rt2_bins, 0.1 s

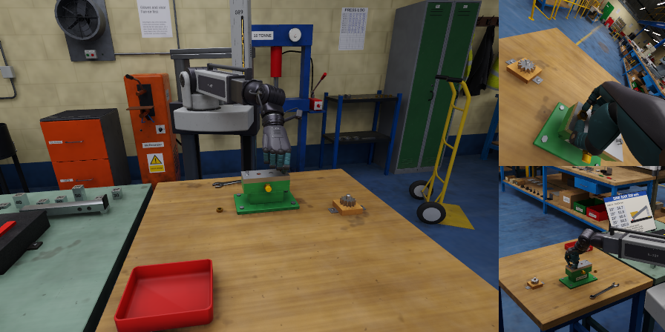R 564 390 95, -2 0 -100, 97 24 -2, 5, tips 18 30 104, 18 65 105, 7 34 84, -8 30 76, -18 30 68. Base. Camera 1295 414 394, -92 -15 -36, -15 99 -2

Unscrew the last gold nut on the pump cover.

0 128 128 128 127 128 86 241 128 128 128 128 128 128 128 128 128 128 128 128 128 129 129 128 128 128
